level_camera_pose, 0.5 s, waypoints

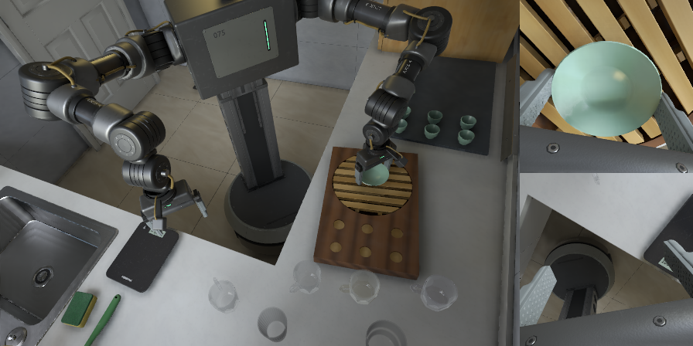R -314 714 434, 0 100 0, -94 0 -35, 110. L 222 921 678, 0 100 0, -90 0 -43, 97. Base. Camera 1010, -12 78 61, 99 16 0
R421678358500600500406500465110 L556730419500600500410500457097 B500500500

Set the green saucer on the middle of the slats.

R422678359 L555738419500600500410500457095
